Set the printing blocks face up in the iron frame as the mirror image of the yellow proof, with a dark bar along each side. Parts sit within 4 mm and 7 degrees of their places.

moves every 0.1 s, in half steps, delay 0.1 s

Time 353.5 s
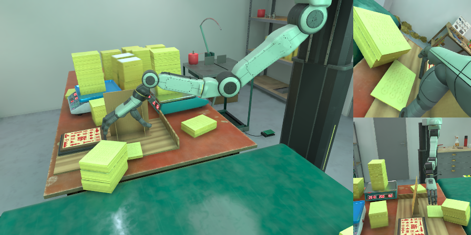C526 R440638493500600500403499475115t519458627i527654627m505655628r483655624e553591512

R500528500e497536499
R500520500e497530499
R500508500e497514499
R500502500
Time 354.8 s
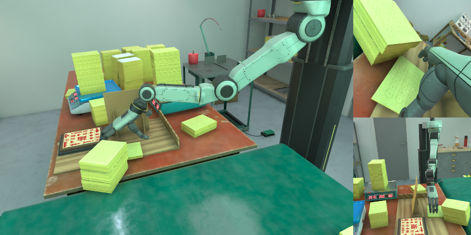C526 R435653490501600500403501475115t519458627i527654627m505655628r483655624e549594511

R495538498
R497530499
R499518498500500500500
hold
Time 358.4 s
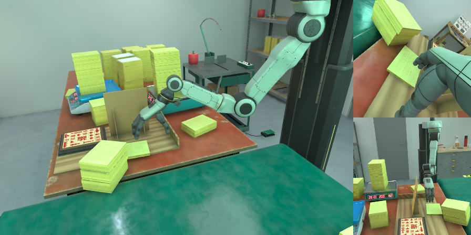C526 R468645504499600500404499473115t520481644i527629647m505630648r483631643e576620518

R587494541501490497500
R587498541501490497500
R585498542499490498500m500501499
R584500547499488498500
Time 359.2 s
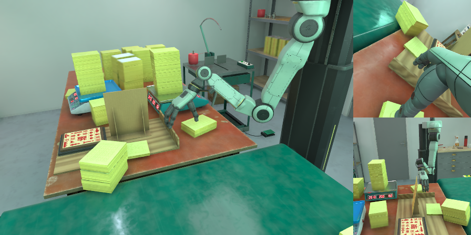C526 R505642524499600500410499457115t520482645i527630647m505631647r483631643e601632526

R561512571501480497500
R556512567502482499500
R548510558502484499500
R535506542501490497500
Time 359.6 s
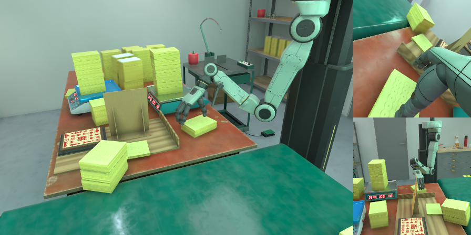C526 R518645539499600500417499444115t520482645i527630647m505631647r483631643e607633530

R522504527501494497500
R511502512
hold
R500500500
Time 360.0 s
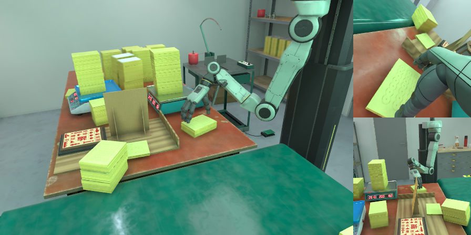C526 R524646546500600500420500440115t520482645i527630647m505631647r483631643e609633532

hold
R496500493500502500500t500499499i500501499m500501500r500501499
R477494458497522499500t500495497i500505497m500504498r500505497
R455488420495544498500t500494497i500506496m500506497r500506496
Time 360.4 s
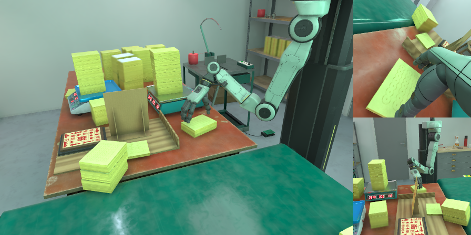C526 R523646545500600500420500440115t520482645i527630647m505631647r483631643e609633532

R444484405496552500500t500496497m500504497
R439484408494554501500
R435484413495556503500t500499499
R432484419495558503500
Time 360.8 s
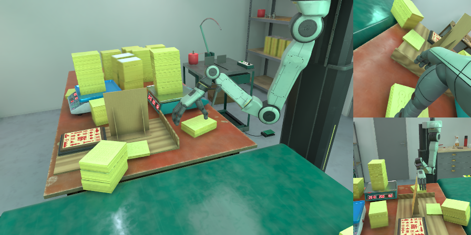C526 R512643526501600496404500473115t520477641i527636643m505636644r483637639e608634524

R429484423493558504500
R425488427494560506500
R421488432495562507500
R413490439495564507500
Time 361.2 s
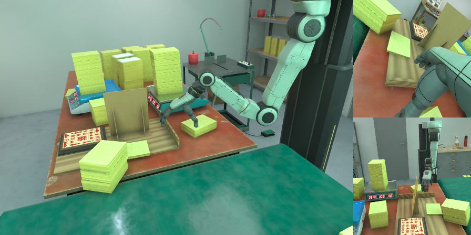C526 R496640510497600493402498518115t520476641i527636643m505636643r483637639e600631517

R408492446497564506500
R414494457497560506500
R420494467497556506500
R425496476498550505500
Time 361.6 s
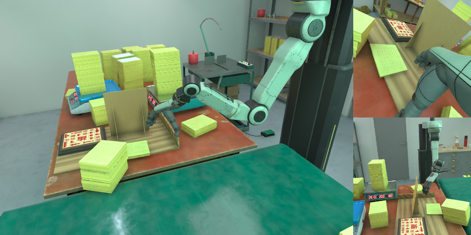C526 R477638498490599493421496562115t520476641i527636643m505636643r483637639e583623506

R434498484499542507500
R440498490499538507500
R443498493500536504500
R447498495500534504500
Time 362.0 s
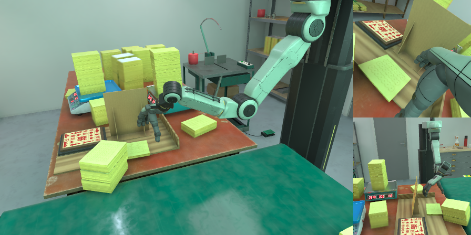C526 R461638494484599496447495585115t520476641i527636643m505636643r483637639e568611498

R452500497500528504500
R458500498500524504500
R462500501500522504500
R470498501499518503500
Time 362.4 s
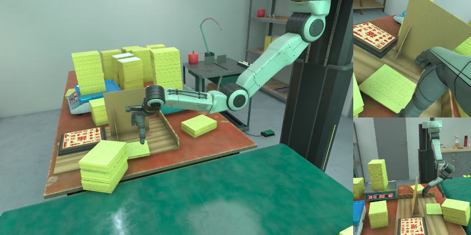C526 R450638494481598500468494595115t520476641i527636643m505636643r483637639e555597493

R487498501
hold
hold
hold
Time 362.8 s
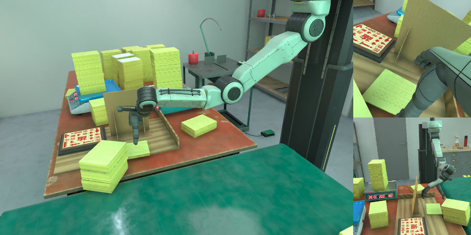C526 R446638494480598502476494597115t520476641i527636643m505636643r483637639e551590492

R500504500
R500516500e499514498
R500530500e499530498
R500534500e499536498
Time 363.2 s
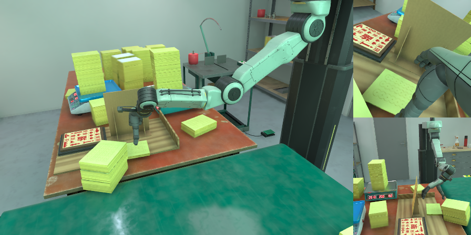C526 R446640494480598502476494597115t520476641i527636643m505636643r483637639e551592492

R499524498e499528498
R500510500
hold
hold
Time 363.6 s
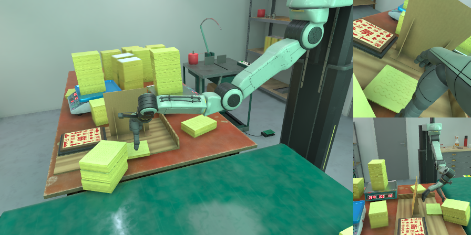C526 R446645494480598502476494597115t520476641i527636643m505636643r483637639e551598492

hold
hold
R494528497502502499500
R487554493502504499500
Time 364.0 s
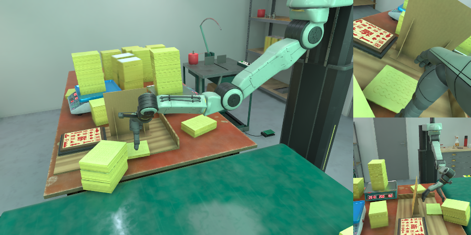C526 R446646494480598502476493597115t520476641i527636643m505636643r483637639e551597492

R488556495
R492546498501502502500
R497534499
R502520499498500501500
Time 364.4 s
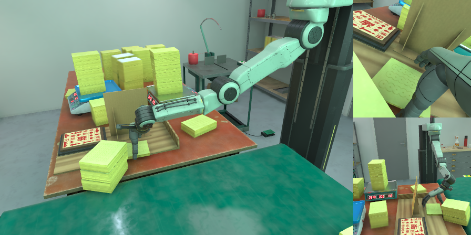C526 R444658493480598503478492597115t520476641i527636643m505636643r483637639e546590490

R502510499
Rt500502501i500497501m500498501r500499501
Rt500505503i500494503m500495503r500496503
Ri500495503r500496503
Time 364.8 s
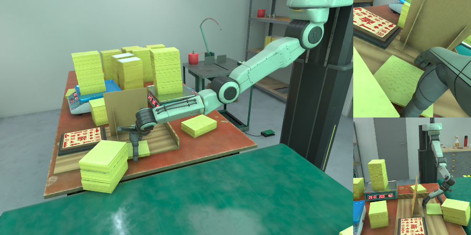C526 R444660493480598502478493597115t520477641i527635643m505635644r483637639e546589490

Rm500496503r500495503
Rt500502502i500497503m500496503r500495503
Rt500503502i500496503m500495503r500495503
Rt500504502i500494503m500494502r500495503
